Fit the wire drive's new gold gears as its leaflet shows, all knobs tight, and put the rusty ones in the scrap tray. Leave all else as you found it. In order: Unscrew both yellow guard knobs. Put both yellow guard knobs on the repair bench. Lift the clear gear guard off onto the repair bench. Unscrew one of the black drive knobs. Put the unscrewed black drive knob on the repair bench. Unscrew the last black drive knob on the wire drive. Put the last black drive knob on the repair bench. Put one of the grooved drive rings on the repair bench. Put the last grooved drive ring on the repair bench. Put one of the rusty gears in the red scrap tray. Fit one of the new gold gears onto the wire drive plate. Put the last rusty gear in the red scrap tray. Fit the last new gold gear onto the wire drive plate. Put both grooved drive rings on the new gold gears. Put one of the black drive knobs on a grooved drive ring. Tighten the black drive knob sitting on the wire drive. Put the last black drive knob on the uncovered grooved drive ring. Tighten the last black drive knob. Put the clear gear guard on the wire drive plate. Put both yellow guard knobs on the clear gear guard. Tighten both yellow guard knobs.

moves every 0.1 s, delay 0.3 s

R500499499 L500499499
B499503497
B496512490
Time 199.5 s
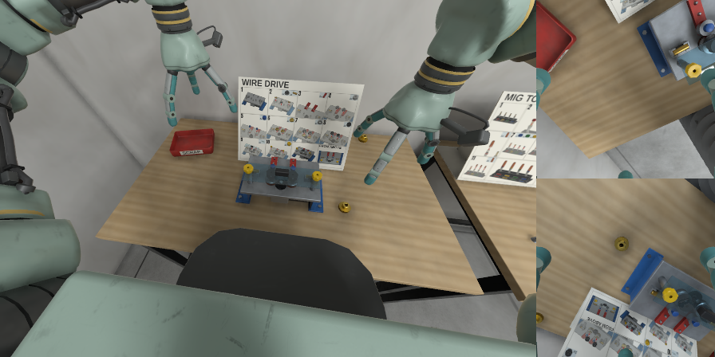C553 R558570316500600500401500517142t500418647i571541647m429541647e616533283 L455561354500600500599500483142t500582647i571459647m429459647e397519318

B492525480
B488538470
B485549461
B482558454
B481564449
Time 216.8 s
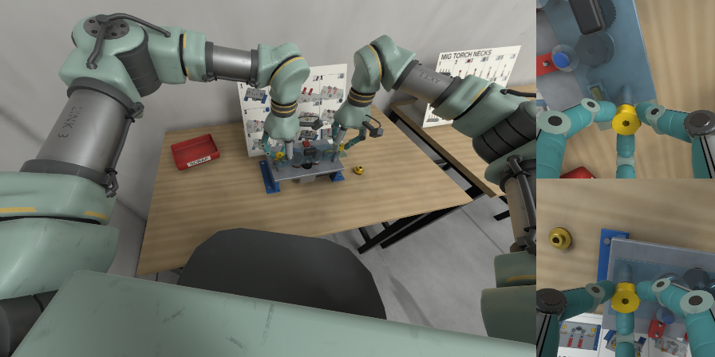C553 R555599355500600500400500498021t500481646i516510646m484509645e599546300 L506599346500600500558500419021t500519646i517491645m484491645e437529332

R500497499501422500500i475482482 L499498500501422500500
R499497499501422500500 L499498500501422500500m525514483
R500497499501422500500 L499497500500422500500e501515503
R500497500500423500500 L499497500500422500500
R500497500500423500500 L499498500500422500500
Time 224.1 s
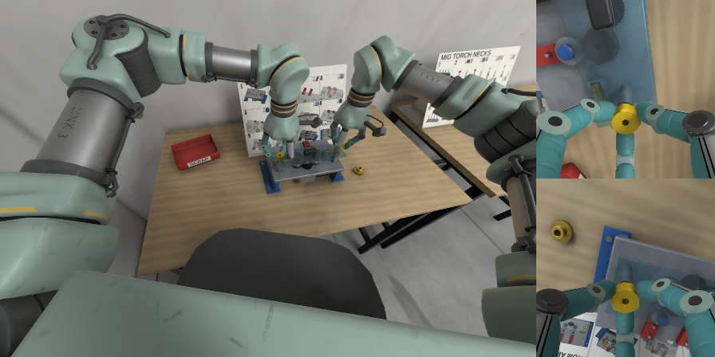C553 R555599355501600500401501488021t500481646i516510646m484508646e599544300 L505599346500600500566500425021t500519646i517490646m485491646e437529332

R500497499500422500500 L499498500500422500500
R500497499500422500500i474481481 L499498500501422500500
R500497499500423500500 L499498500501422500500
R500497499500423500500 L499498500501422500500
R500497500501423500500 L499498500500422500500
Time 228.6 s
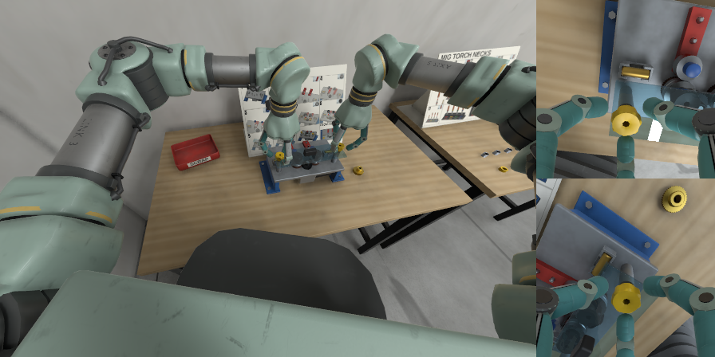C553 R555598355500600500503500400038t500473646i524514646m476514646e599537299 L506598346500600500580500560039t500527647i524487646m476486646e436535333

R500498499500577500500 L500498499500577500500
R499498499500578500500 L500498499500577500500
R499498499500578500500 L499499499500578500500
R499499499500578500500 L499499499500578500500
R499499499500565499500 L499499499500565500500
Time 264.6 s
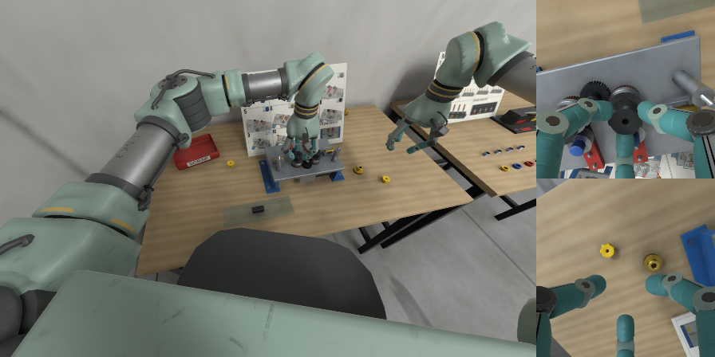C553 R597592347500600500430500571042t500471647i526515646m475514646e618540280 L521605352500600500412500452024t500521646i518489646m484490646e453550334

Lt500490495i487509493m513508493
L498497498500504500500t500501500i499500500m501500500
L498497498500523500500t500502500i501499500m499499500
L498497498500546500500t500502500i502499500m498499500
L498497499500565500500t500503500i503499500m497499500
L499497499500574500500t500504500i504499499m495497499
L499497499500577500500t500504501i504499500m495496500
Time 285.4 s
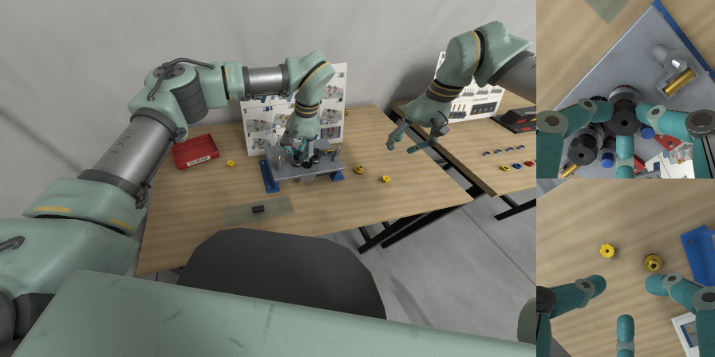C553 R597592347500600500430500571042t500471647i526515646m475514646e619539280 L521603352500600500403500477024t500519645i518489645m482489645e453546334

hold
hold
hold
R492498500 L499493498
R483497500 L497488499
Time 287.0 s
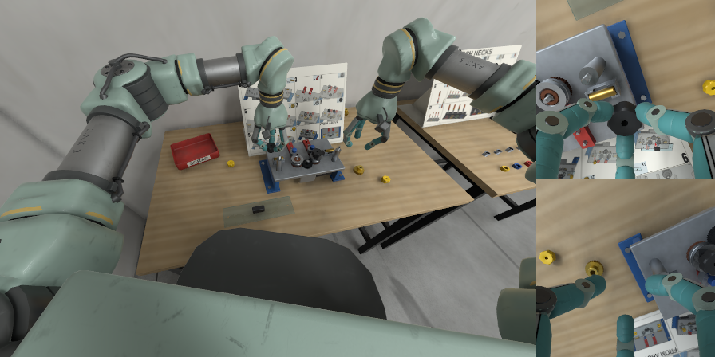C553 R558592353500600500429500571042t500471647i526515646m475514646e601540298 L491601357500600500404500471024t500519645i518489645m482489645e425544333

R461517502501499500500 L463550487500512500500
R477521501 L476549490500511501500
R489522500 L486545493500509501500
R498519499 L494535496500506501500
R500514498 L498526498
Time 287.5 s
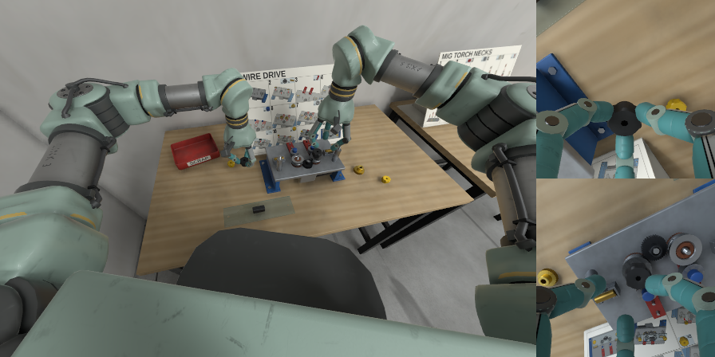C553 R540596355500600500429501571042t500471647i526515646m475514646e589544306 L474617353500600500401500486024t500519645i518489645m482489645e407554328

L500515498
Lt500480489i469514479m530515479
hold
R501499499
L500499499
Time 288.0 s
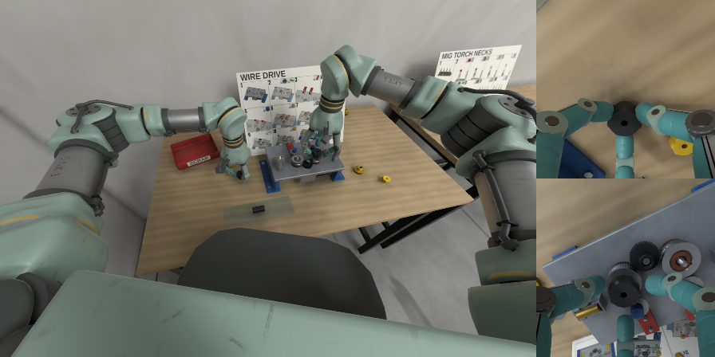C553 R538603355500600500429500570042t500471647i526515646m475514646e589548306 L471629352500600500400500493024t500519645i518489645m482489645e406560327

hold
hold
hold
R501499499 L501499500
hold
hold
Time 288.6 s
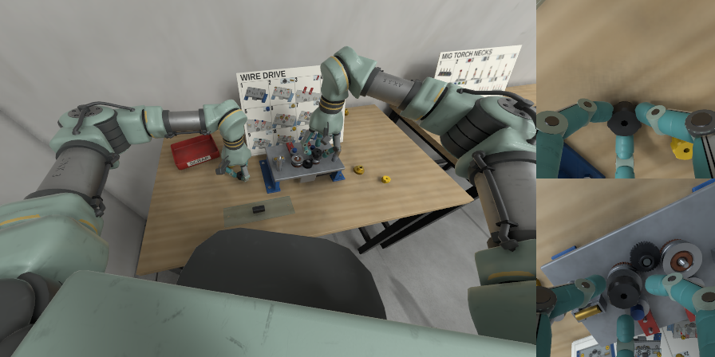C553 R538603355500600500429500570042t500471647i526515646m475514646e589548306 L471630352500600500400500493024t500519645i518489645m482489645e406560327

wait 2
R501501498t500505500i496498500m504498500 Lt500489495i483508491m517508491
R501503498 Lt500499500i499500500m501500500
Rt500505500i496498500 Lt500502500i501499500m499499500
Rt500505500i496497500m504498500 L501497499t500503500i502499500m498499500
Rt500505500i496497500 L501490499t500503500i502498500m497499500
R501499499499497500500i496497500m503498500 L500480499500502499500t500509500i507496500m493496500
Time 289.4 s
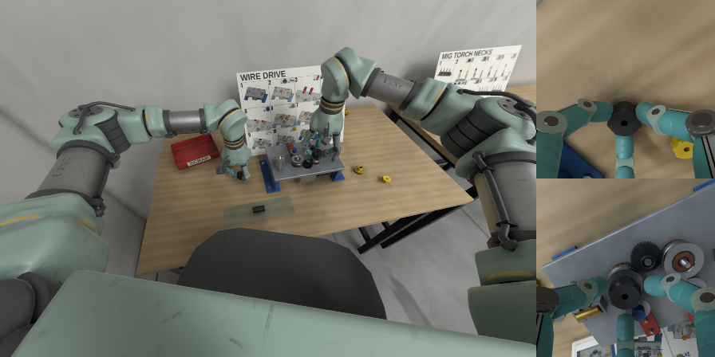C553 R538604355500600500429500570035t500475647i523513646m478513646e589549306 L471629353500600500400500493027t500520645i519488646m481488646e407560328

R501499498499477500500t500505498i494497498m505497498 L500465497500508499500t500510501i508496501m492496501
R500499499500454500500t500513493i484491491m515491492 L498452496500515500500
R500499499500435501500t500518490i478486486m522488487 L498441494500522500500t500505501
R500498499500426501500t500514493i485488490m518492490 L497434493500527500500i502499500m498499500
R501497500500423501500t500517492i484484489m524493488 L497433493500528500500
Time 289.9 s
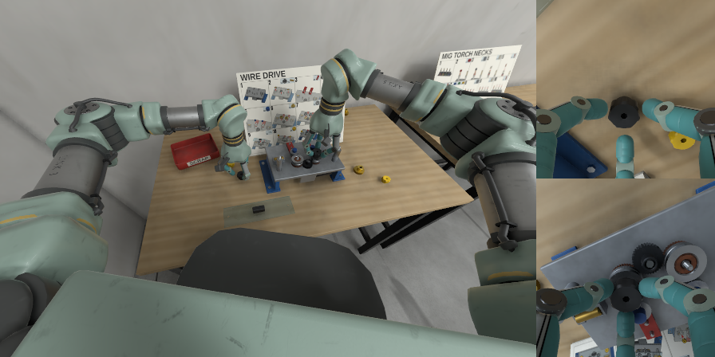C553 R538604355500600499417501556026t500479646i518512646m480510646e589548306 L471621352500600500400500499046t500531646i527484646m473484646e406555327

R500497500500422500500t500521489i479482484m529490483 L496437493500526500500i501500500
R500497499501422500500t500516493i483486490m522492489 L497449494500521500500
R500497499501422500500t500515493i482487489 L498463495500515500500
R500497498500422500500m520491489 L499478496
R500497498500422500500t500517492i479486487m522490488
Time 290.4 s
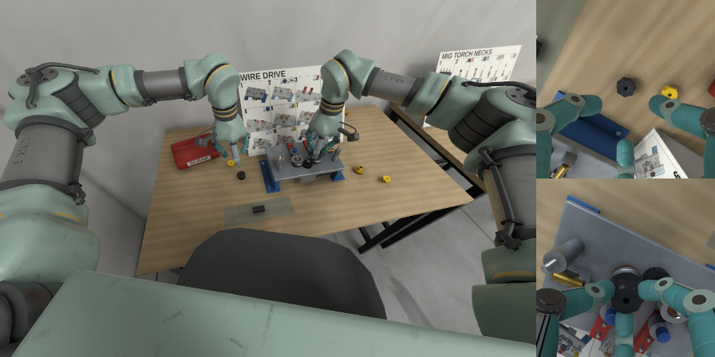C553 R538605355500600499408500460025t500481646i518511645m482510645e589542306 L470597350500600500406500533050t500533646i529483647m471483646e403539326

R501497498500422500500t500519490i477485485m524488485
R501497498500423501500t500521489i474484483m526487483
R501497498500423500500i475484483
R501497498500423500500t500520489
R501497498500422500500
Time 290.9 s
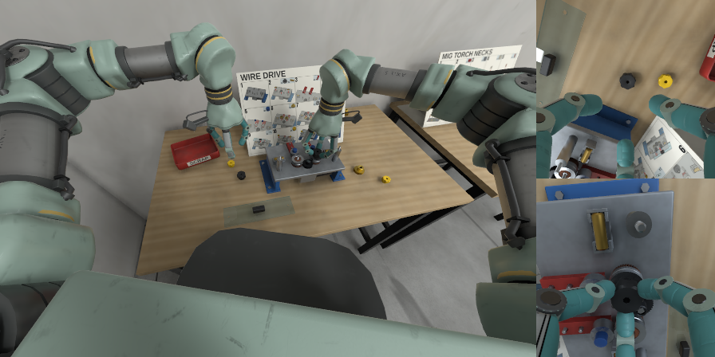C553 R538604355500600500479500402025t500480646i518510646m482510645e588537306 L470592349501600500408500540050t500533646i529483647m471483646e403535325

R501497499500422500500i476485484m526488484
R501497499500422500500
R501497499500422501500i475484483
R502497499500422501500
R502497499500422501500m527488483
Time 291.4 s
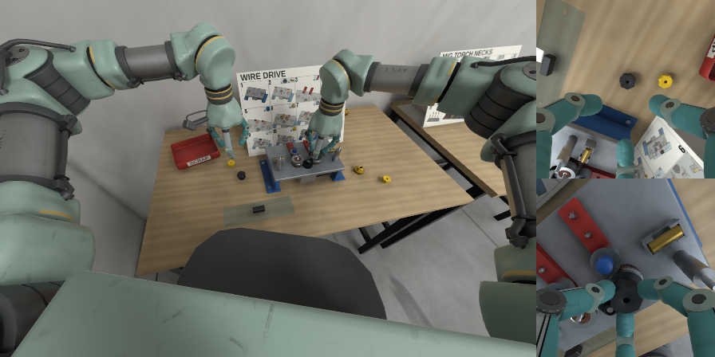C553 R538604355501600500581499441024t500481645i518510646m482510645e587533305 L470592349501600500408500540050t500533646i529483647m471483646e403535325

R501497499500423500500
R501497499501423500500i474484483
R501497500501423500500t500521489
R501497500500422500500
R501497500500422500500
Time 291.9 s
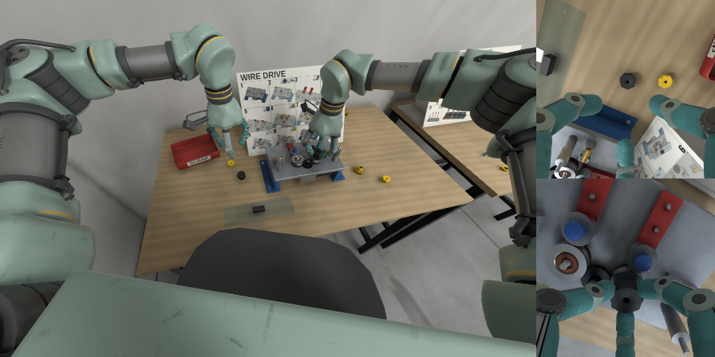C553 R538604355500600500592500540024t500481645i518510645m482510645e586530305 L470592350501600500408500540050t500533646i529483647m471483646e403535325

R501497500500426500500
R501497500500445500500
hold
hold
hold
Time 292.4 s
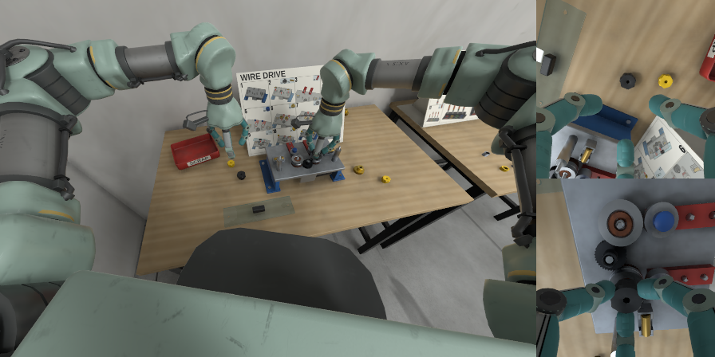C553 R538604355500600500516500599024t500481645i519510646m483510645e586528305 L470592350500600500408500540050t500533646i529483647m471483646e403535325

hold
Rt500520490i474485483m526488484
Rt500510495i486492493m514494493
Rt500501500i499500500m501500500
R500497499501513500500t500499500i501501500m499501500
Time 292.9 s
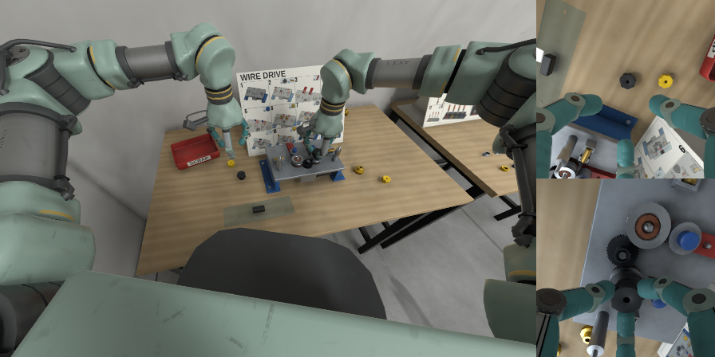C553 R538604355500600500504500600025t500480646i519510646m483510645e586528305 L470592350500600500408500540050t500533646i529483647m471483646e403535325

R500497499500534500500t500498500i502501500m498502500
R500497499500555500500t500497499i502502499m497502499
R500497499500568500500t500495500i503503500m496502500e501508501
R500498498500573500500t500495500m496502501
R500498498500574500500m496502501
R500498498500575500500
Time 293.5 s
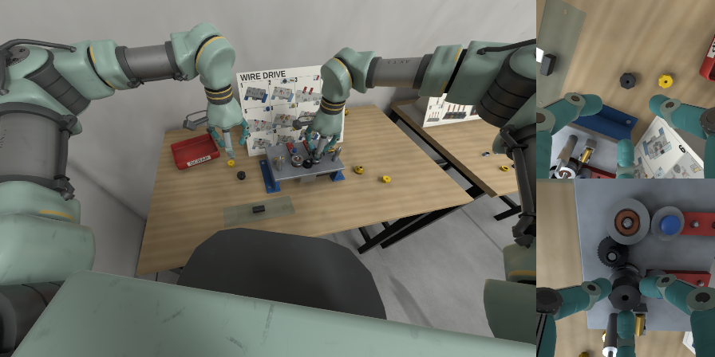C553 R538603355500600500556500583035t500474646i523512646m479513645e586529305 L470592350500600500408500540050t500533646i529483647m471483646e403535325

R500498498500575500500i501501501
R500498499500575500500
R500498499500575500500
R501499499500575500500
R501499499500575500500
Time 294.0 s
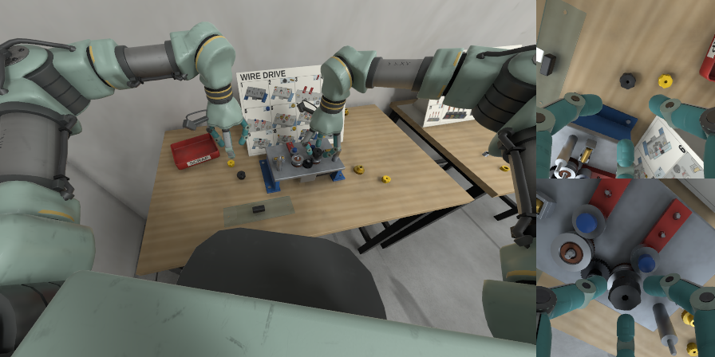C553 R538603355500600500600500507040t500472646i525514647m476514646e587531305 L470592350500600500408500540050t500533646i529483647m471483646e403535325

R501499498500575500500
R500499498500575499500
R500499498500575499500
R500499499500575499500
R500498499500575500500e501515502
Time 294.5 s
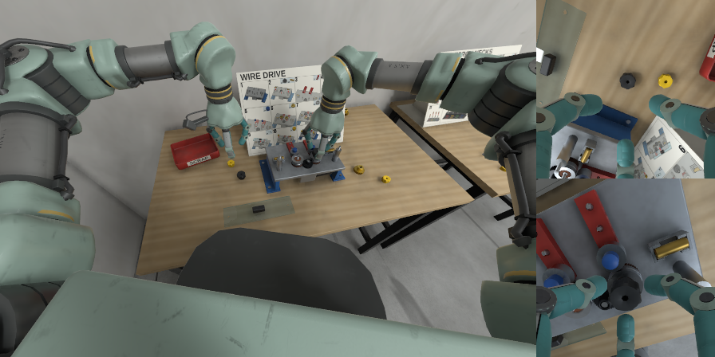C553 R538603355500600500550500413041t500472646i525514647m475514646e588534305 L470592350500600500408500540050t500533646i529483647m471483646e403535325

R500498499500576500500
R500499498500576500500
R500499499500575500500
R501499499500575500500
R500499499500575500500
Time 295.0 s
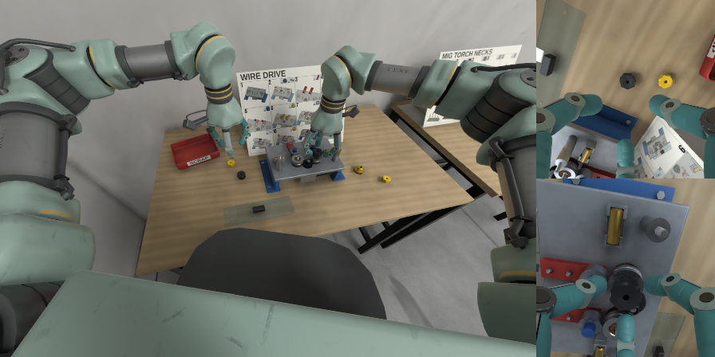C553 R538603355500600500462500408041t500472646i525514647m475514646e588538306 L470592350500600500408500540050t500533646i529483647m471483646e403535325

R501499498500575500500
R500499498500575500500
R500498499500575499500
R500499499500575500500
R500499499500563500500
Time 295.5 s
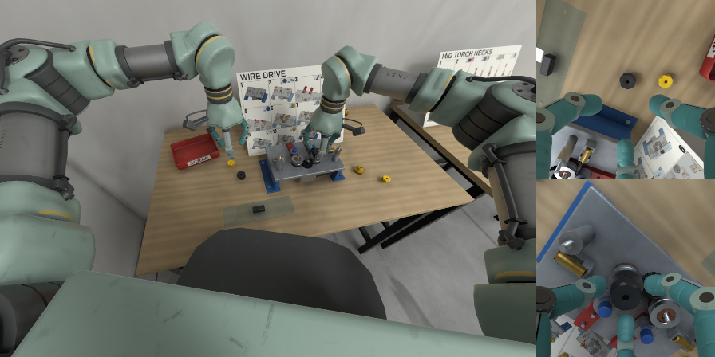C553 R538603355500600500401500483041t500472646i525514647m475514646e589543306 L470592350500600500408500540050t500533646i529483647m471483646e403535325

R500499499500541500500
R501499498500520500500
hold
hold
hold
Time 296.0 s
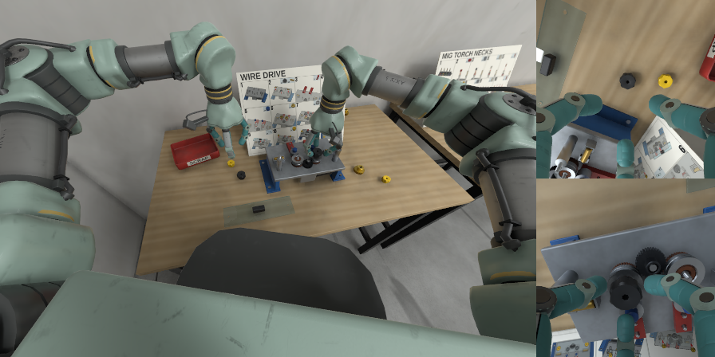C553 R538603355500600500417500556041t500472646i525514647m475514646e589546306 L470592350500600500408500540050t500533646i529483647m471483646e403535325

R500501499t500503501i496498500m503498501
R500502499t500504501i495497500
R500503499t500504500m504498500
R500501499t500506500i495497500m505497500
Rt500504498i496498498m504497498
R500499499500496500500t500511496i486492493m514492494
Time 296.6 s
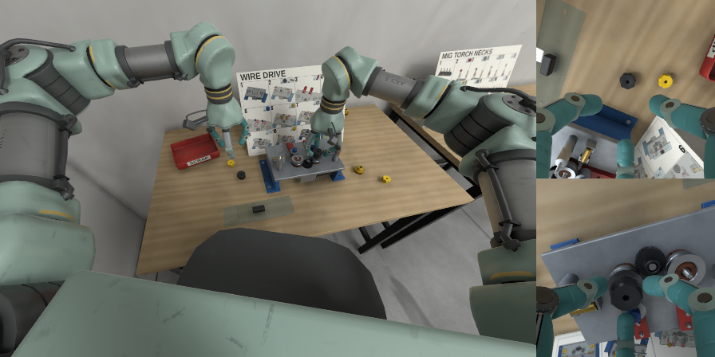C553 R538604355500600500418500557035t500475647i522512647m477513647e589547306 L470592350500600500408500540050t500533646i529483647m471483646e403535325

R500499499500477500500t500517492i478487487m521488488
R500498499501454500500t500516493i480488488m519489489
R500498499501435500500i480487488m519490489
R501498499501426500500i481488489m518491490
R501498499500424500500i482488489
